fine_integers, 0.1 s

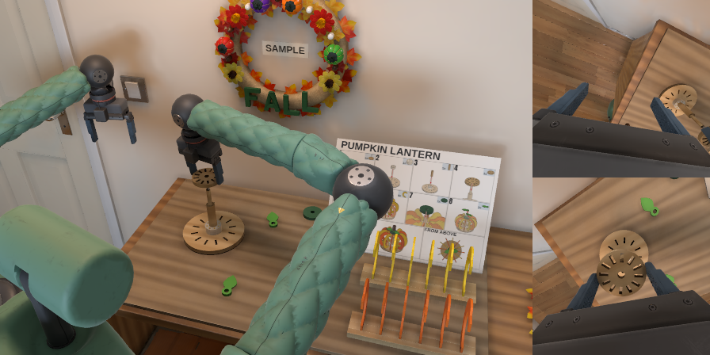R 681 262 221, 14 0 -99, 3 -100 0, 81. L 639 574 265, 0 0 -100, 42 -91 0, 110. Camera -173 -580 1022, 66 49 -57, 57 -82 -5
68148,26227,22063,-31305,-537,-2267,8066,63929,57370,26506,30632,6826,34,11000

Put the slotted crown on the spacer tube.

67760,25959,21993,-31344,-505,-2251,7102,63941,57382,26491,30628,6819,34,11000
